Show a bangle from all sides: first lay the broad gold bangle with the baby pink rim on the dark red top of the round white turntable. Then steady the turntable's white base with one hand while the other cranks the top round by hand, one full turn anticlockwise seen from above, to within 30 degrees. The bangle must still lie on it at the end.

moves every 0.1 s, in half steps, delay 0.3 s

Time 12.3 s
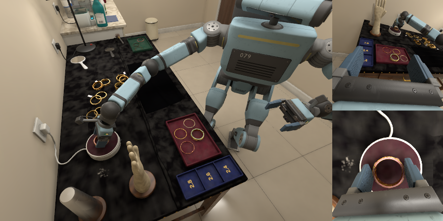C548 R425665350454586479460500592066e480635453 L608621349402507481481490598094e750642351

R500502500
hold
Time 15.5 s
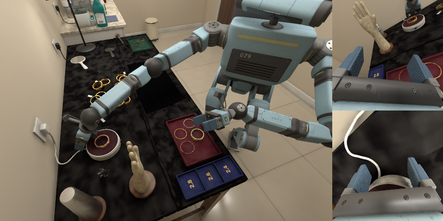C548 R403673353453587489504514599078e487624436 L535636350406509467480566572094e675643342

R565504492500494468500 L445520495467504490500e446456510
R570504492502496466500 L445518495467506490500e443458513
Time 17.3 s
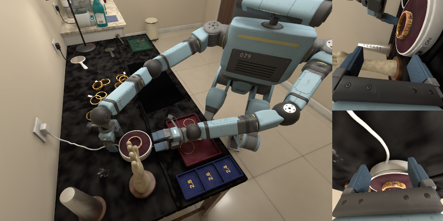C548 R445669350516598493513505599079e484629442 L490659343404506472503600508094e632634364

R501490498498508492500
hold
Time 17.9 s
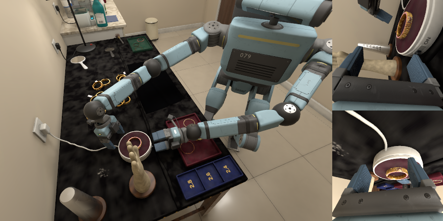C548 R447663349529595486527506596078e484628442 L490659343404506472503600508094e632635364

R514500508496512486460 L502500478
R517500510495516481460 L496502475
R522500510494518478500 L491504476
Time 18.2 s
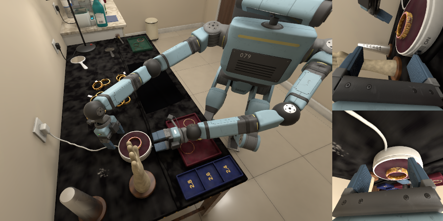C548 R447663349529595486527506596078e484628442 L490659343404505472503600508094e632635364

R522500513493520477460 L489506484
R522500513493520477462 L489510491
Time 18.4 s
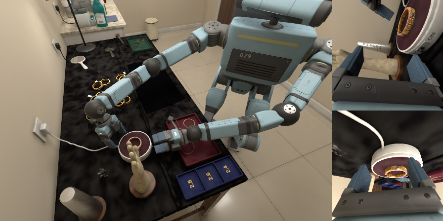C548 R449663351535592482535505594058e482630446 L490660339404505472503600508094e631636365

R521498512494518478500 L488508497
R518500508495516481500 L488506500
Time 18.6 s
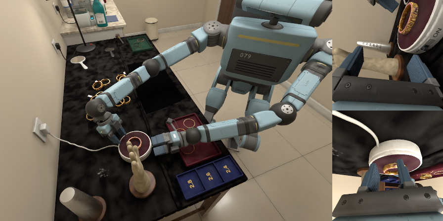C548 R451664352540589478540505591038e482632448 L489660337404506472503600508094e630637366

R514502508496514484500 L491504504
R512504507496510486500 L492500505
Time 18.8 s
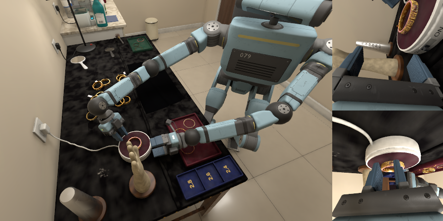C548 R454663353546585472547503588015e481635452 L488661337404506472503600508094e629639369

R507512504497506494500 L495500501
R502520501 L496500500
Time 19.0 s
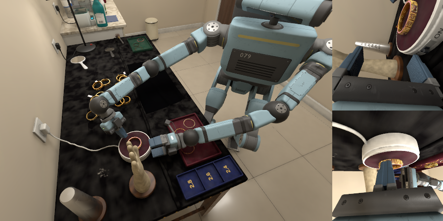C548 R455664354549581468553501585000e480638456 L487662337404506472503600508094e627639371

R500522500 L495500501
R499518497501500498500
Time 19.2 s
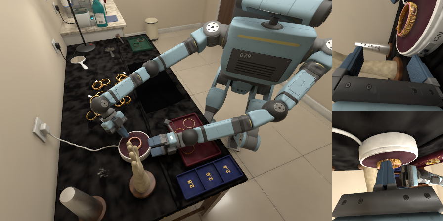C548 R457664355552578465556500583000e480640458 L486662337404506472503600508094e626640372

R494510487
R489510472500500500500
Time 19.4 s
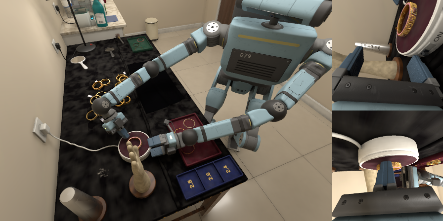C548 R457667355551578464556500583000e480641459 L485662337404506472503600508094e625639373

R490510454 L498502499
R495510441
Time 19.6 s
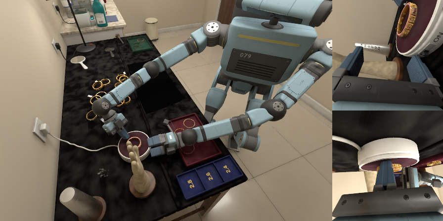C548 R456667354552578464556500583000e481641457 L485661338404506472503600508094e625639374

R508510435
R521510438
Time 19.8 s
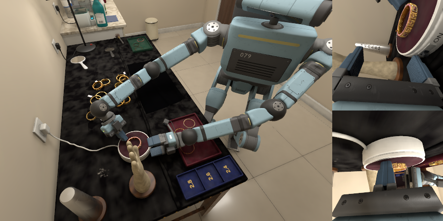C548 R455667351552578464556501583000e482640455 L485661338404506472503600508094e625639374

R535510444
R545510452 L497502501
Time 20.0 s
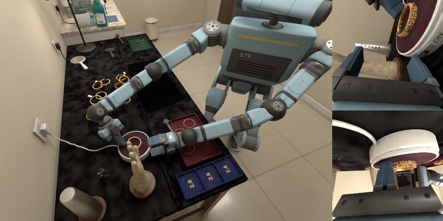C548 R454667345552578464556501583000e484637447 L485661338404506472504600508094e625639374

R553510466
R557510478
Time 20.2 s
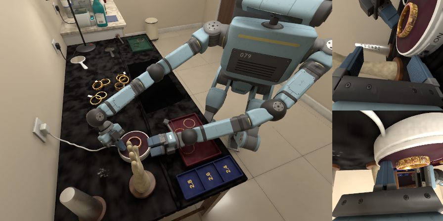C548 R456667338552578464556501583000e488634439 L485661338404506472503600508094e625639374

R559510491e495532525
R559510502e490534536
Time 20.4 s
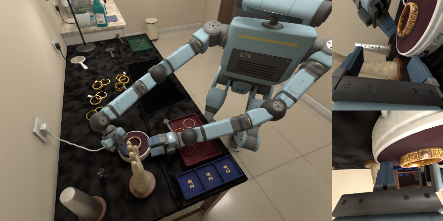C548 R462667333552578464556501583000e491634435 L485661338404506472503600508094e625639374

R558510516e487538546
R555510528
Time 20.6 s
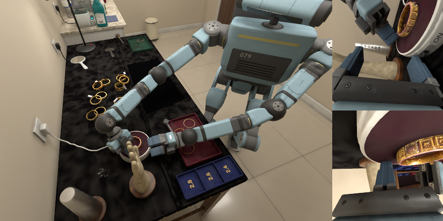C548 R470667332552578464556501583000e490638438 L485661338404506472504600508094e625639374

R547510539
R538510546
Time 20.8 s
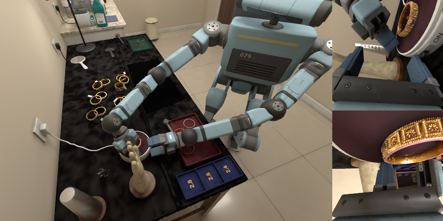C548 R475667333552578464557500582000e490640440 L485661338404506472504600508094e625639374

R526510555
R515510558
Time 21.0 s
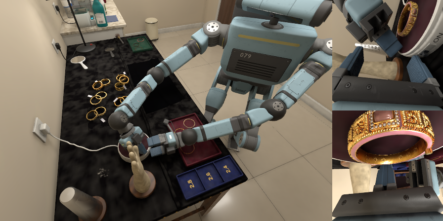C548 R480667337551578464557501582000e488644446 L485661338404506472504600508094e625639374

R498510559
R485510556
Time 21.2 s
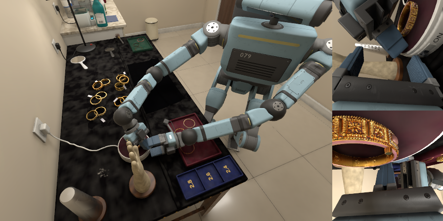C548 R483667342551578464557501582000e486647453 L485661338404506472504600508094e625639374

R472510551
R460510544
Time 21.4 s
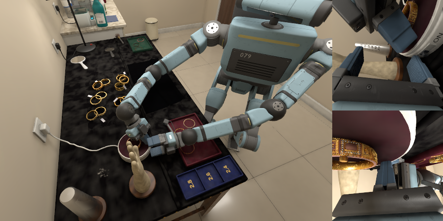C548 R484667349551578464557501582000e483649460 L485661338404506472504600508094e625639374

R450510533
R443510522e489484510
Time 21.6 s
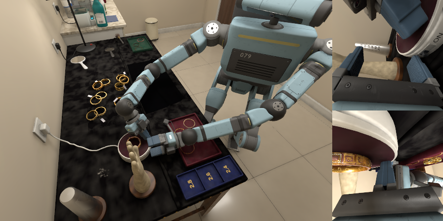C548 R481667355551578464557501582000e482650466 L485661338404506472504600508094e625639374

R438510507
R437510493
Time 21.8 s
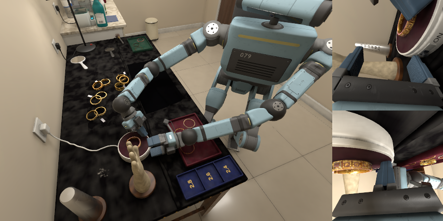C548 R475667360552578464556501583000e480649471 L485661338404506472504600508094e625639374

R444510476
R450510466
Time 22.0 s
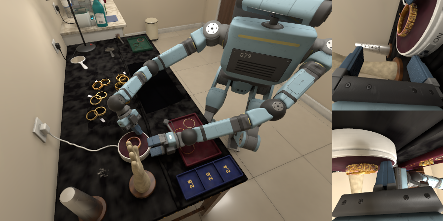C548 R470667361552578464556500583000e479648471 L485661338404506472504600508094e624639374

R466510464 L497502501
R479508469
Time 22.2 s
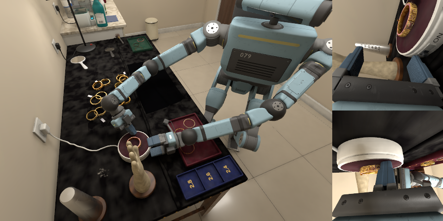C548 R463667360552578464556500583000e479646469 L485661338404506472504600508094e624639374

R491498481 L504500498
R499484490 L512494495
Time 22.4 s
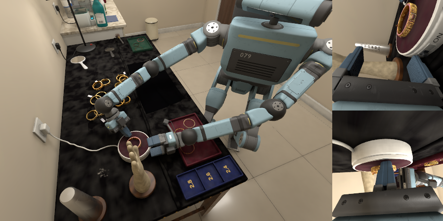C548 R458667357552578464556500583000e480643463 L485661338404506472504600508094e624639374

R501460498 L521476492
R500446500 L527462493
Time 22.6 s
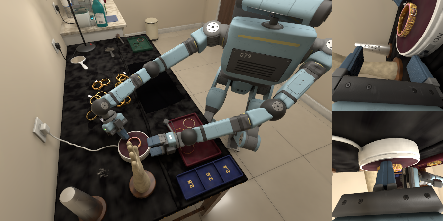C548 R456667354552578465556500583000e481641457 L485662337404506472504600508094e625639373

R500464500 L519476495
R500490500 L505494499
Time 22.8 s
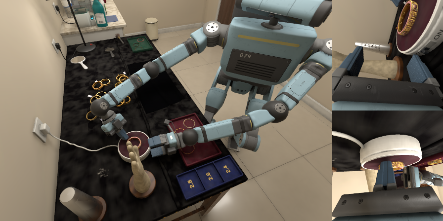C548 R456663354552578465556500583000e481640457 L487659337404506472503600508094e628638369

hold
hold
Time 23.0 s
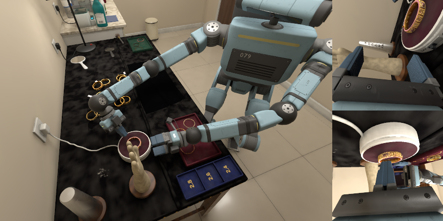C548 R456659354552578464556500583000e480639456 L490656336404505472503600508094e630636366

R511500497503496506540 L530480508
R522502494505492515540 L557462517e562450427
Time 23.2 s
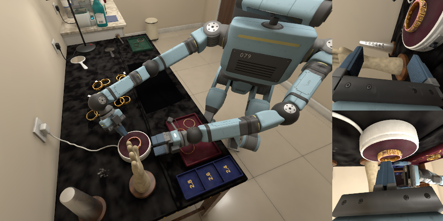C548 R456659354552578464556500583000e480638456 L490656336404506472503600508094e631635364

R531504491508490521540 L579454519
R536504491511488525540 L585450525500500500500e578422427
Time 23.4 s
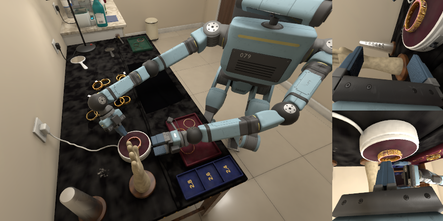C548 R456659353552578465556500583000e480638456 L490656336404505472503600508094e631634364

R539506488511486528540 L588448524e576410438
R541506489510486529540 L587448526e573418450
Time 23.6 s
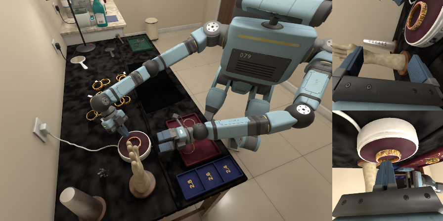C548 R459659353547582469553502585010e480638456 L498651339404505472503600508094e638629356

R541506489512486530534 L583450524
R541506489513486529500 L576454521
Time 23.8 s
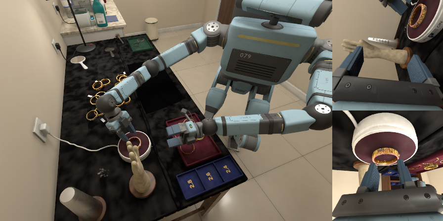C548 R463660352540588475549503587050e480638455 L508645341404505472503600508094e647620348

R542506488513484529500 L566460518
R540504487512484530500 L557464517
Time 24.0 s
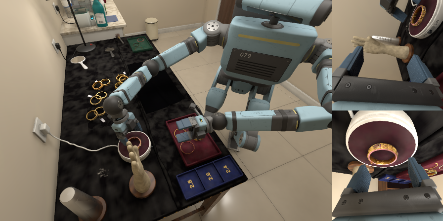C548 R468660350530593480543505590090e480637454 L517639344404505472503600508094e655611342

R542504488512486530500 L547470514
R542502488510486529500 L536476510e527466493
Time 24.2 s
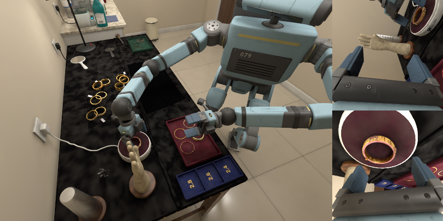C548 R472661349521597487537505593094e481636452 L526635346404505472503600508094e662605339

R539502488511486528500e508486475 L520488505e513472501
R537506489513486526500 Le502486501
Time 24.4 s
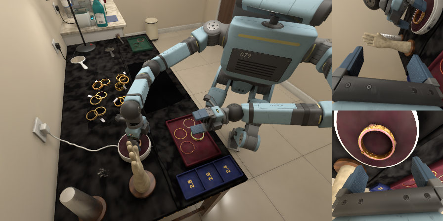C548 R477661348510599492531504595094e482635450 L532631348404505472503600508094e667601337

R528514491510488522500
R523528493507492516500 L500500500
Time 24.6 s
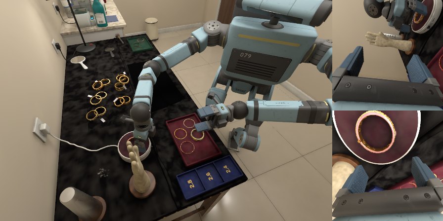C548 R483662346496600498524503597094e483633446 L535629349404505472503600508094e671596336

R512538495504496509500
R503546499
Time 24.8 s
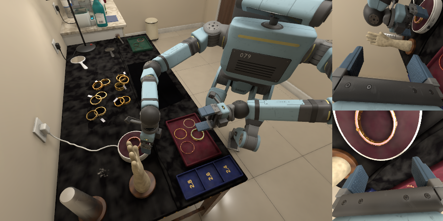C548 R486663345487599502519501598094e485633443 L535629349404505472503600508094e671595336

R500544500
R497536501
